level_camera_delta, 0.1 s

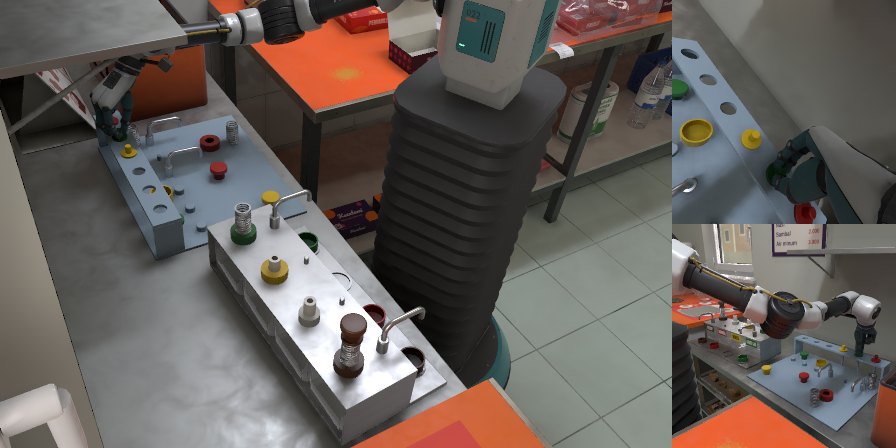R -439 916 1310, 0 100 0, -62 0 -78, 6, tips 15 36 124, 24 56 125, 6 56 125, -10 40 61, -21 40 55. Base. Camera 1834, 5 67 74, 100 -7 0

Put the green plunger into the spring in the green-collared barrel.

R500485500500500500494t501511496i499496499m500494497r500501497l501501498 B500500500
